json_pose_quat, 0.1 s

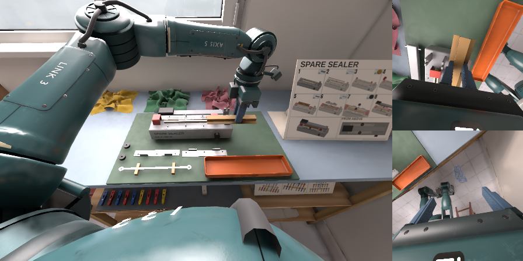R 337 -341 305, 0 1 -100, 0 -100 -1, 110. L 497 5 141, 0 1 -100, -94 -33 -1, 19. Base. Head 18 45. Camera 107 25 438, 67 22 -71, 31 -95 0
{"right": {"position": [0.337, -0.341, 0.305], "rotation": [0.003, -1.000, 0.000, 0.000], "gripper": 0.110}, "left": {"position": [0.497, 0.005, 0.141], "rotation": [0.005, -0.817, 0.577, 0.000], "gripper": 0.019}, "base": [0.000, 0.000, 0.000], "head": [0.313, 0.784]}

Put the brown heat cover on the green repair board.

{"left": {"position": [0.497, -0.043, 0.123], "rotation": [0.004, -0.817, 0.577, -0.003], "gripper": 0.000}, "head": [0.312, 0.783]}
